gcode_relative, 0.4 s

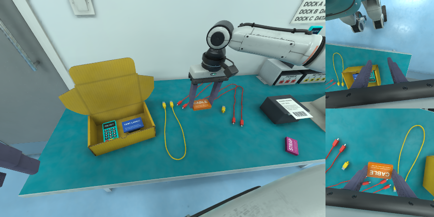R 467 -312 103, 0 0 -100, 18 98 0, 74. L 316 197 232, 5 -14 -99, 0 99 -14, 50. Base. Head -20 46. Camera 145 -28 485, 65 -24 -72, -34 -94 0

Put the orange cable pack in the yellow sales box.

T1 G91 G1 X15.7 Y79.1 Z18.6 A-0.3 B0.0 C3.8 S60.2
